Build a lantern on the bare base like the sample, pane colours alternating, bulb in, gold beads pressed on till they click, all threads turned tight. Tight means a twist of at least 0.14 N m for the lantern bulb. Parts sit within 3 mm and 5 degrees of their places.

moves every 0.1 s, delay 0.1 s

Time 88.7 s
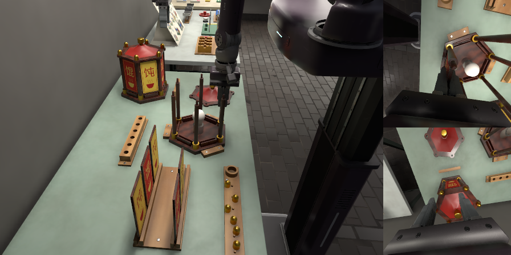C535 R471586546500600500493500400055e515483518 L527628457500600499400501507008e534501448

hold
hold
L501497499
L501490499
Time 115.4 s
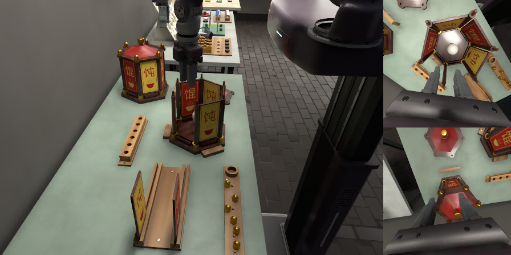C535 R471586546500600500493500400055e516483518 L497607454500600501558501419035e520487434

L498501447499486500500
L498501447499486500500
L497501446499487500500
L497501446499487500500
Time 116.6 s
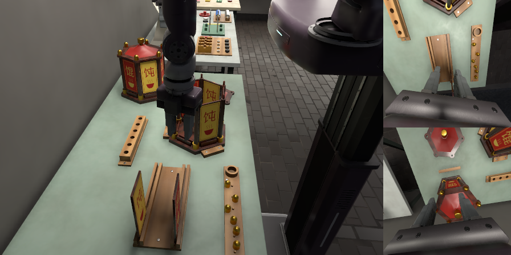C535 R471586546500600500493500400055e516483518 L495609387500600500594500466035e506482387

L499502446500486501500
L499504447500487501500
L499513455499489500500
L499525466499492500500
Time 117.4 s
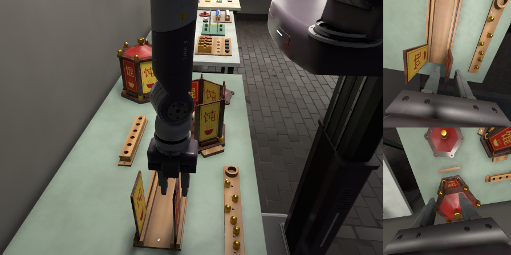C535 R471586546500600500493500400055e516483518 L494623355501600500600500493035e505497360

L501512500
hold
hold
hold
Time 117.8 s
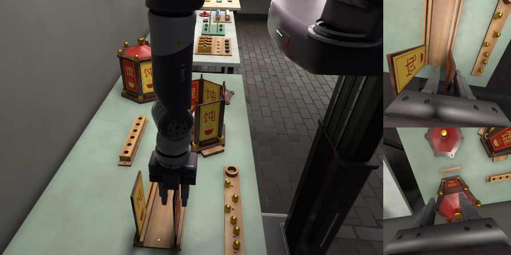C535 R471586546500600500493500400055e516483518 L494630355500600500600500493035e504503359

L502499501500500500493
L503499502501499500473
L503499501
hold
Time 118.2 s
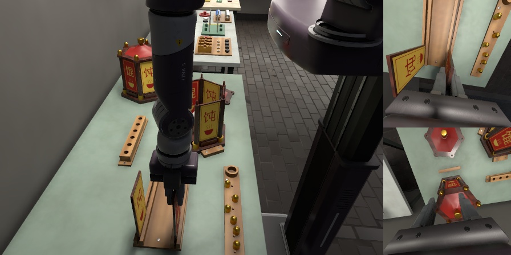C535 R471586546500600500493500400055e516483518 L494630356500600500600500494009e504503360

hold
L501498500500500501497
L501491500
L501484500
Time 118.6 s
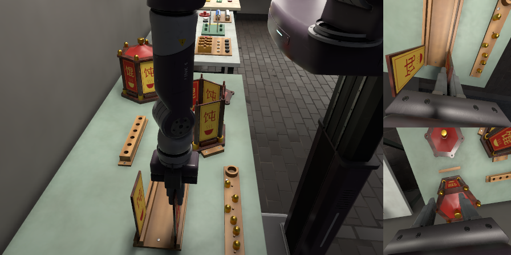C535 R471586546500600500493500400055e516483518 L495629356500600500600500494008e504503360

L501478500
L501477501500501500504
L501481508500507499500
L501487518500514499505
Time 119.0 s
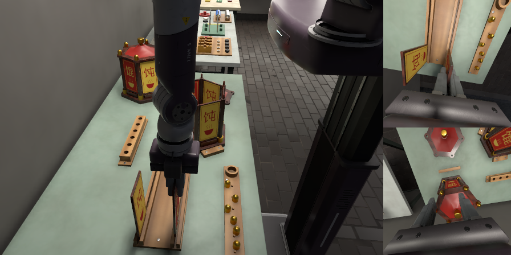C535 R471586546500600500493500400055e516483518 L495621356499600500600501494010e506495360

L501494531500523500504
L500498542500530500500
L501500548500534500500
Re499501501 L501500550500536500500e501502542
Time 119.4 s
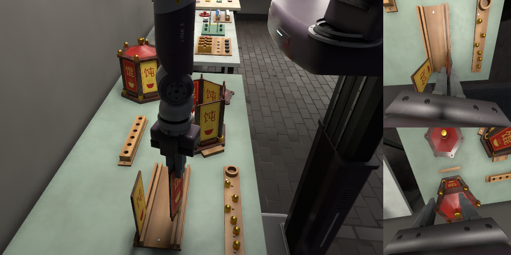C535 R471586546500600500493500400055e516483518 L494618368500600500593500462009e504491371

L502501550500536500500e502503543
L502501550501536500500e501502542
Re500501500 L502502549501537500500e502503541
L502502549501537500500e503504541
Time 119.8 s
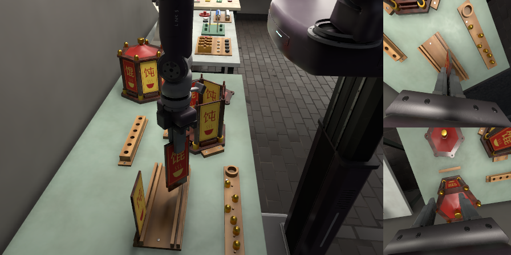C535 R471586546500600500493500400055e516483518 L493618390500600499560500420008e504492390

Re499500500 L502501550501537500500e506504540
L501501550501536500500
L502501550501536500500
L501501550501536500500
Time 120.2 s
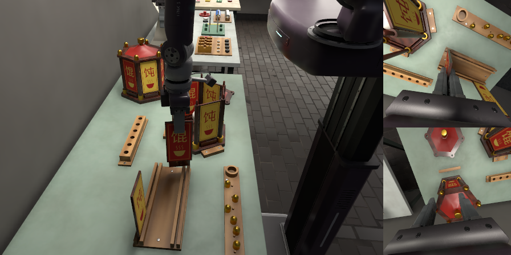C535 R471586546500600500493500400055e516483518 L493619411500600500509500400008e507493407

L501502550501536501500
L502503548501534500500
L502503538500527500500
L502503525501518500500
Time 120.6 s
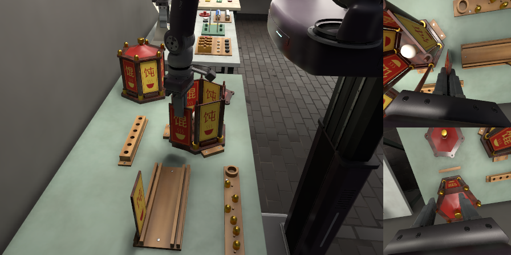C535 R471586547500600500493500400055e516483518 L492620432500600500457500410008e511496422

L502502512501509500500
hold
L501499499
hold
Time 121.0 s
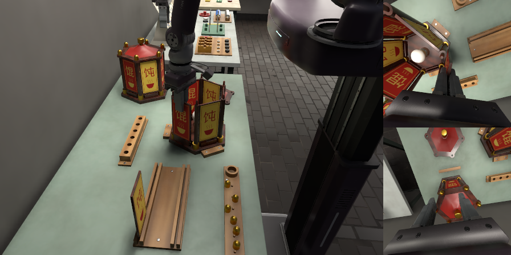C535 R471586547500600500493500400055e516483518 L492621439500600500443500418008e513498426

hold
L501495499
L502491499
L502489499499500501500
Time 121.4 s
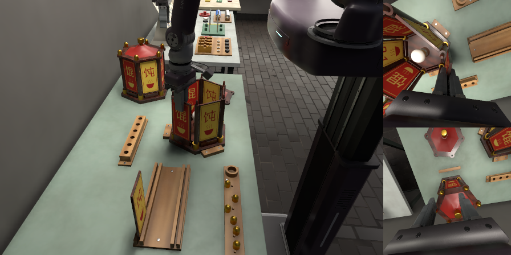C535 R471586547500600500493500400055e516483518 L492621439500600500443500418008e513498426

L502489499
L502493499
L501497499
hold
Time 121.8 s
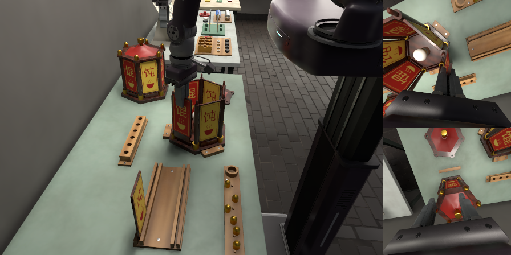C535 R471586546500600500493500400055e516483518 L493617439499600499443499418008e514494426

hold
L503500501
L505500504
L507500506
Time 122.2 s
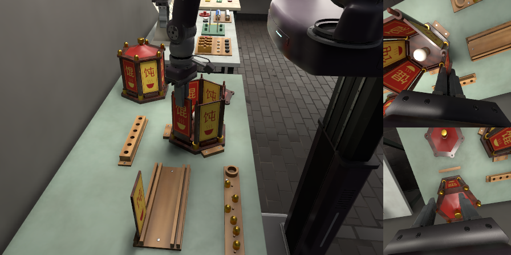C535 R471586546500600500493500400055e516483518 L493617440499600499443499418008e515494427

L507500506
L505503503
L502506501
L501510499
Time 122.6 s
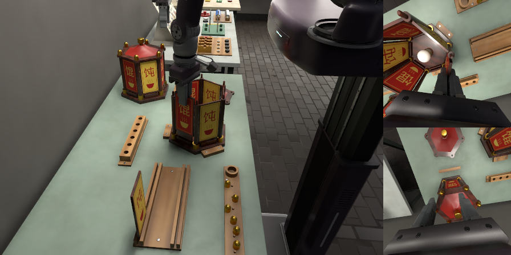C535 R471586547500600500493500400055e516483518 L495618442499600499443499418008e516495429

L500512499
L500510499500502500500
L501506499500503500500
L501502499500502500500
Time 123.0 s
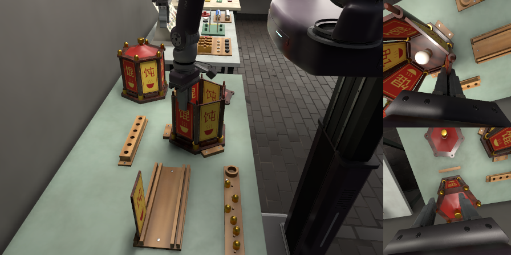C535 R471586546500600500493500400055e516483518 L495623442500600499442499419008e515499430

hold
hold
hold
L501501499500501500523
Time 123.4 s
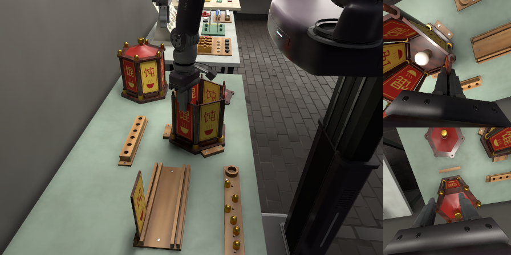C535 R471586547500600500493500400055e516483518 L495623443500600499441499419009e515500430

hold
hold
hold
L502493498
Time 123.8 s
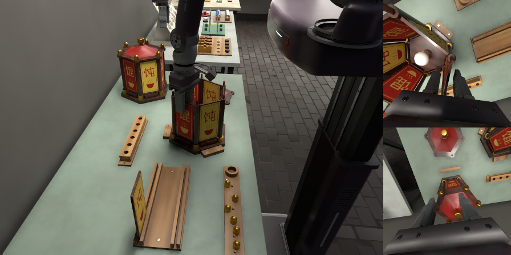C535 R471586547500600500493500400055e516483518 L495624443500600499440499420032e515500430

L502484498
L501473499501500500500
L501464498501500500503
L498465489501503500500
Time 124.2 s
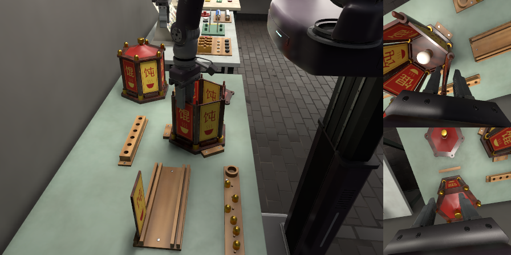C535 R471586547500600500493500400055e516483518 L495617443500600499440499420032e516494429

L494476474500509499500
L489488460500513499500
L485496451500515500500
L484500447499517500500
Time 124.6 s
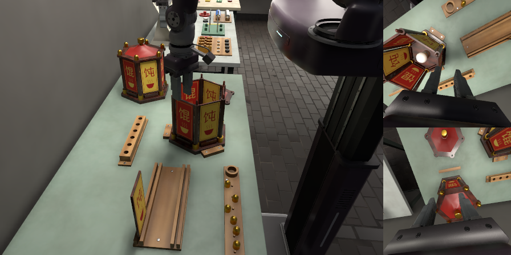C535 R471586547500600500493500400055e516483518 L493607433500600501431500427035e515484420

L485502446499518500500
L485502446499518501500
L485501445499518501500
L485501445499518500500
